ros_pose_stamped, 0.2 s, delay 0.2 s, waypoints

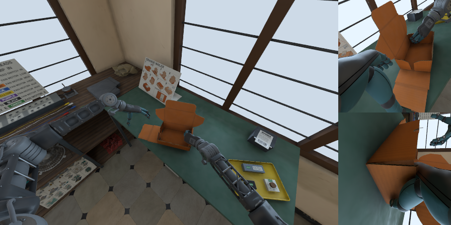R 638 71 28, 76 10 -65, -12 99 1, 9, tips 11 36 124, 20 60 123, 4 60 124, -12 60 121. L 524 399 135, -11 -21 -97, -78 63 -5, 96, tips 16 19 119, 21 -113 120, 4 -114 121, -12 -114 118. Base. Camera 230 35 726, 58 29 -76, 45 -89 0
right_pose: {position: {x: 0.6375, y: 0.0708, z: 0.0276}, orientation: {x: -0.052, y: 0.906, z: 0.031, w: 0.420}}
right_gripper: {position: 0.0088}
right_thumb: {thumb_x: 0.0113, thumb_y: 0.0362, thumb_z: 0.1237}
right_index: {index_x: 0.0205, index_y: 0.0597, index_z: 0.1234}
right_middle: {middle_x: 0.0037, middle_y: 0.0603, middle_z: 0.1243}
right_ring: {ring_x: -0.0124, ring_y: 0.0601, ring_z: 0.1212}
left_pose: {position: {x: 0.5240, y: 0.3988, z: 0.1353}, orientation: {x: 0.425, y: -0.897, z: 0.075, w: 0.094}}
left_gripper: {position: 0.0960}
left_thumb: {thumb_x: 0.0157, thumb_y: 0.0189, thumb_z: 0.1191}
left_index: {index_x: 0.0210, index_y: -0.1130, index_z: 0.1200}
left_middle: {middle_x: 0.0040, middle_y: -0.1136, middle_z: 0.1213}
left_ring: {ring_x: -0.0122, ring_y: -0.1139, ring_z: 0.1176}
base: {forward: 0.0000, left: 0.0000, turn_left: 0.000}

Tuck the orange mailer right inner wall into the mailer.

right_pose: {position: {x: 0.6366, y: 0.0681, z: 0.0216}, orientation: {x: -0.054, y: 0.897, z: 0.032, w: 0.438}}
right_gripper: {position: 0.0004}
right_thumb: {thumb_x: 0.0126, thumb_y: 0.0385, thumb_z: 0.1226}
right_index: {index_x: 0.0203, index_y: 0.0594, index_z: 0.1241}
right_middle: {middle_x: 0.0038, middle_y: 0.0596, middle_z: 0.1236}
right_ring: {ring_x: -0.0122, ring_y: 0.0588, ring_z: 0.1205}
left_pose: {position: {x: 0.5218, y: 0.3990, z: 0.1347}, orientation: {x: 0.425, y: -0.897, z: 0.075, w: 0.095}}
left_thumb: {thumb_x: 0.0155, thumb_y: 0.0189, thumb_z: 0.1191}
left_index: {index_x: 0.0210, index_y: -0.1130, index_z: 0.1199}
left_middle: {middle_x: 0.0035, middle_y: -0.1143, middle_z: 0.1210}
left_ring: {ring_x: -0.0124, ring_y: -0.1143, ring_z: 0.1172}
base: {forward: -0.0005, left: 0.0001, turn_left: 0.000}
